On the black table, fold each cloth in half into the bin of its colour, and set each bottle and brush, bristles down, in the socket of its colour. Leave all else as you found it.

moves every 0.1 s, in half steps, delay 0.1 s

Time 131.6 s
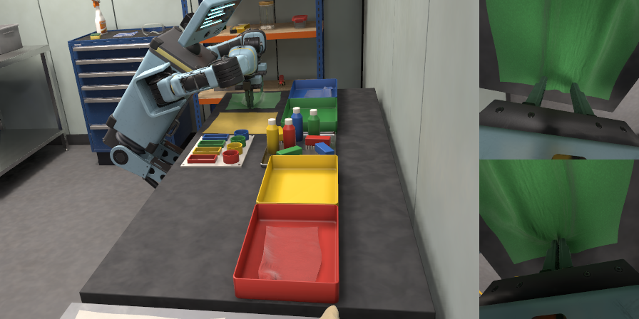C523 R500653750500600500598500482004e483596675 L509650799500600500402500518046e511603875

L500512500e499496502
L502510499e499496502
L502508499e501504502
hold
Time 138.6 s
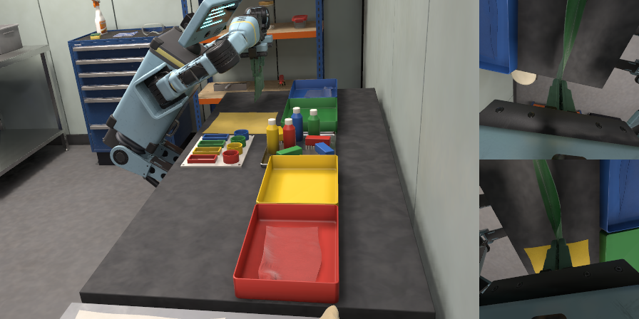C523 R509620749500600500598500483003e480582679 L517618797500600500402500518003e509587869

B500493500
B500488500
B500483500
B499480500
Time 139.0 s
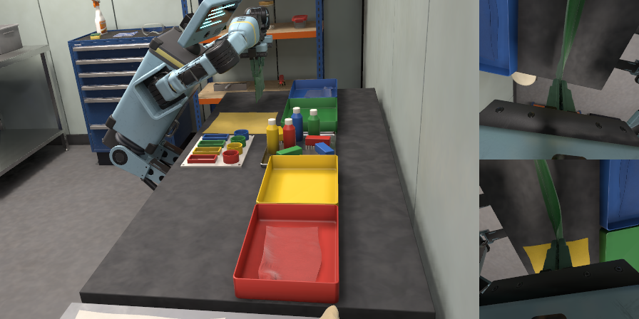C523 R508620745500600500598500483003e479582675 L517618794500600500402500518003e508587865

B499477500
B500474500
B500470501
R501500498 B500468501
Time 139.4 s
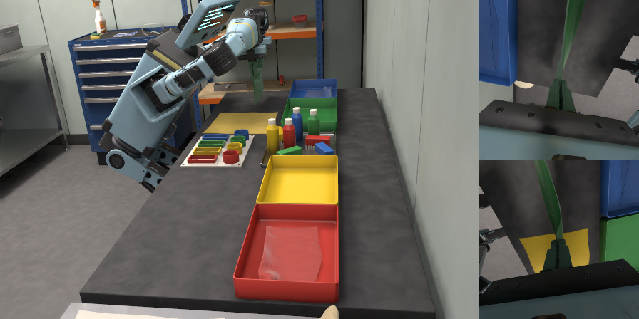C523 R506620735500600500598500483003e477582663 L515618783500600500402500518003e506587854

B499466500
B499465500
B499464500
B500463500
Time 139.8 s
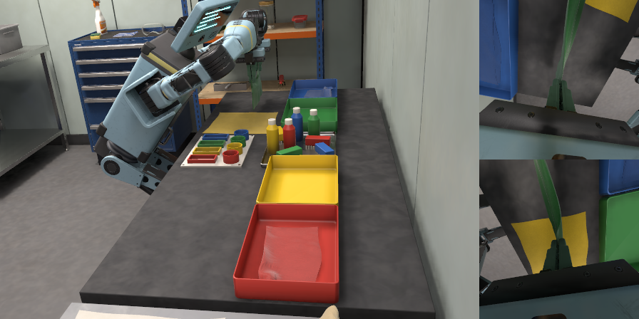C523 R504620720500600500598500483003e475582648 L512618768500600500402500518003e503587839

B500462500
B499462501
B499464501
B499465500
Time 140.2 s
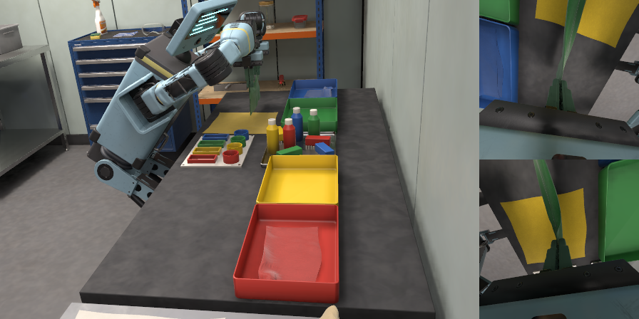C523 R501620703500600500599500483003e472582632 L510618752500600500402500517003e500587822

B500466500
B500468500
B499471500
B499475500
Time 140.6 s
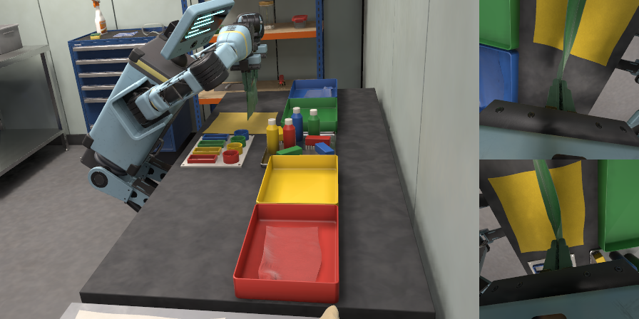C523 R499620689500600500599500483003e470582618 L507618737500600500402500518003e498587808

B500478500
B500481500
B500485500
B500489500
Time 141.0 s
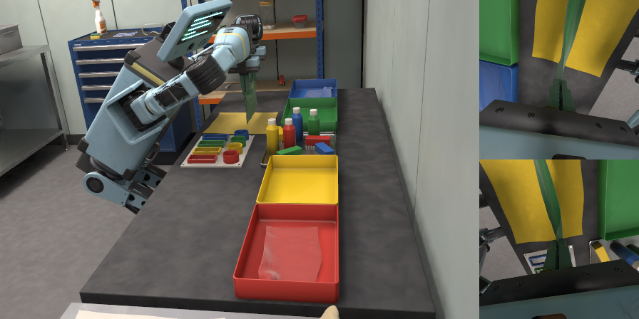C523 R497620680500600500599500483003e469582611 L506618729500600500402500518003e497587801

B500493500
hold
hold
hold
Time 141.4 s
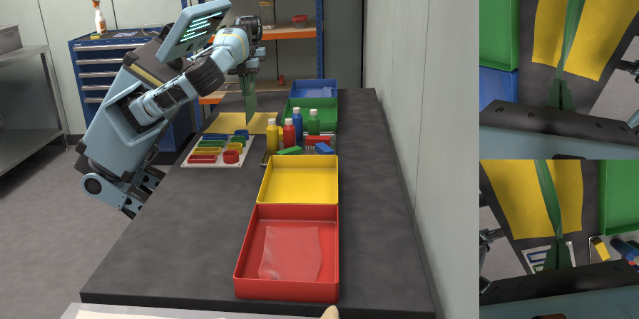C523 R497620677500600500599500483003e468582608 L505618726500600500402500518003e496587798

hold
hold
hold
hold
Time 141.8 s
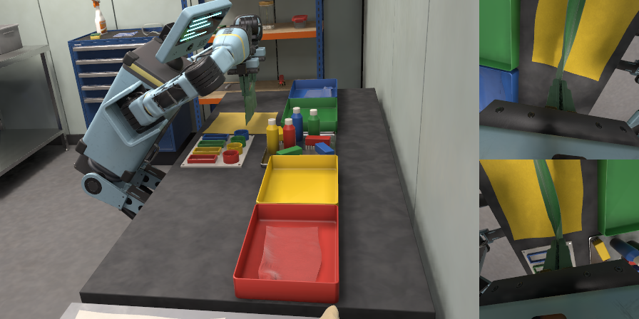C523 R497620677500600500599500483003e468582608 L505618726500600500402500518003e496587798

R506500498 L506500498
R513502496 L513502496
R521504494 L523504493
R529504492 L529504492
R535504490 L535506490
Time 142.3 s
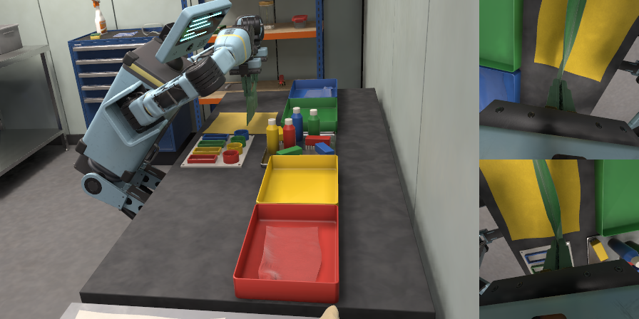C523 R499620677500600500599500483003e469583608 L508618725500600500402500517003e497588797

R538506489 L538508489
R540508489 L543508490
R541508490 L541506490
R539508491500502500500 L541508490
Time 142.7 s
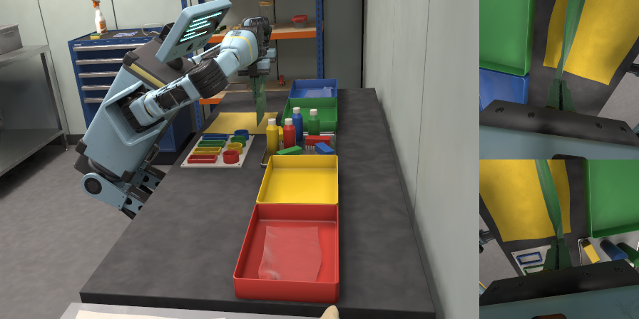C523 R509622674500600500599500483003e471585610 L518620723500600500402500517003e499590792

R539508491 L539510491
R541508490 L541510490e505498480
R539510491 L541510490
R539510491 L541510490
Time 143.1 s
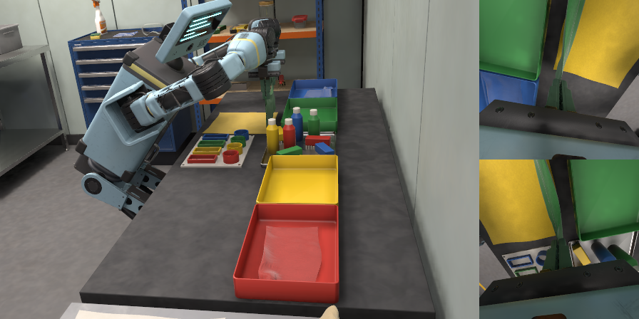C523 R517623672500600500598500482003e473587612 L525622721500600500402500517003e500591789

R541510490499500498500 L540512493
R542512492 L540512493499502498500
R542512492499500496500 L542512492501500496500
R542512492 L542512492501500496500
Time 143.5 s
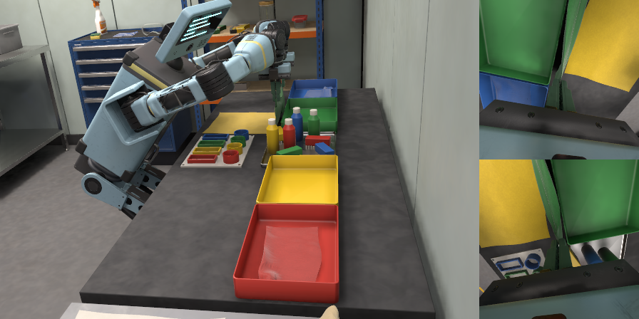C523 R525626670500600500598500482003e475589615 L534624719500600500402500518003e501592785

R540514493499500496500 L540514493499500496500
R540516493 L540516493
R540516493499500496500 L540518493499500496500
R540518493 L540518493
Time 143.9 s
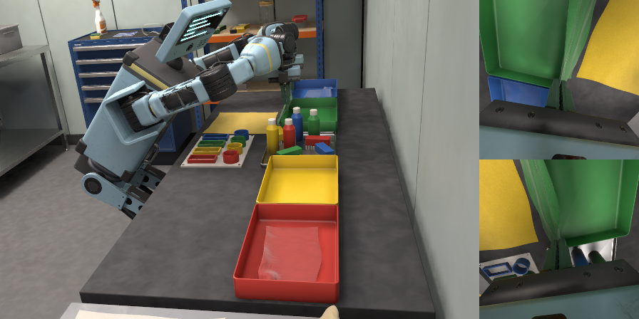C523 R535629669503600499598497482003e478591619 L544628717503600499402503518003e503595779

R538520493499500496500 L538520493499500496500
R538522493498500494500 L538522493500500494500
R538522493500500494500 L535522492500500494500e503506481
R538522493500500494500 L535522492498500494500e501504483
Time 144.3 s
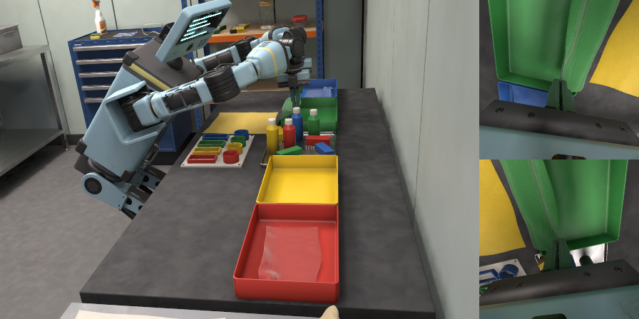C523 R544634667506600499598494482003e480594623 L553632716506600499402506518003e504597774

R536524494498500494500 L536524494498500494500
R536526494498500494500 L536526494498500494500
R536524494498500494500 L536524494498500494500
R533526493498500494500 L533526493498500494500
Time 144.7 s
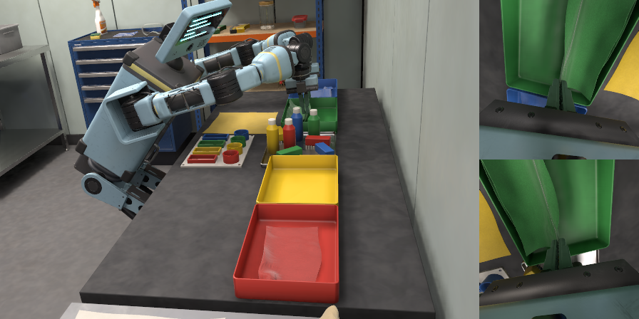C523 R552639666510599498598490482003e482597627 L561637714510599498402510518003e504599770

R533526493498500494500 L533528493500500494500
R534526495500500494500 L534528495500500494500
R534526495500500494500 L531528493498502494500
R529526494499500496500 L530524496
